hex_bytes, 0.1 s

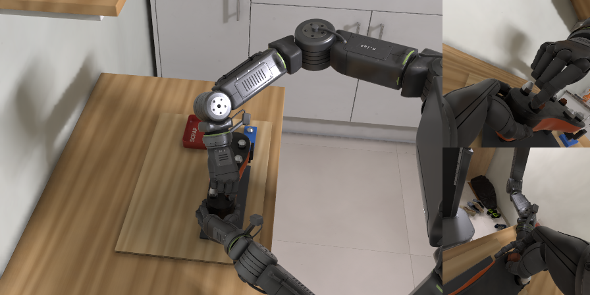R 16 965 886, 0 100 -1, 26 -1 -97, 7, tips 13 26 104, 13 53 105, 5 37 53, -8 34 48, -18 35 44. L -1 1011 884, 14 26 96, 99 0 -15, 59, tips 13 -4 105, 18 -77 106, 4 -76 105, -10 -74 102, -23 -73 92. Base. Camera 1118, 0 68 73, 100 0 0

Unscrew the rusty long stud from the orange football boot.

8008008008107F698EE588008008007FF80E803800800800800800800800800800800800800800800800733800800800800800800800800800800800800800800800800800800
